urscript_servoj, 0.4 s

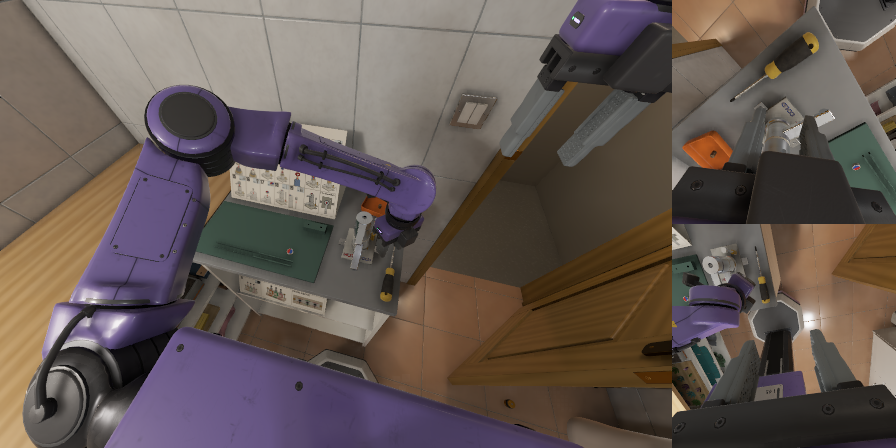R joints 151 37 70 91 85 139 2, 397 -159 501, 0 1 -100, -1 -100 -1, 55. L joints 116 8 65 97 -43 -80 -38, 427 -44 165, 1 0 -100, -65 76 -1, 39. Torso joints 805. Base. Head 14 54. Camera 121 17 660, 56 14 -81, 25 -97 0
servoj([2.6378, 0.6462, 1.2274, 1.5928, 1.4917, 2.4245, 0.0284]) # right
rq_move(106) # right
servoj([2.0289, 0.1399, 1.1359, 1.6974, -0.7431, -1.3973, -0.6593]) # left
rq_move(149) # left
set_torso([0.805])
set_base([0.000, 0.000, 0.0000])
set_head([0.2481, 0.9510])

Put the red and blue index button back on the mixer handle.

servoj([2.6387, 0.6442, 1.2266, 1.5903, 1.4911, 2.4260, 0.0263]) # right
servoj([2.3323, 0.4171, 0.9385, 1.9378, -0.5796, -1.3569, -0.0795]) # left
set_base([0.000, 0.000, -0.0003])
set_head([0.2455, 0.9496])
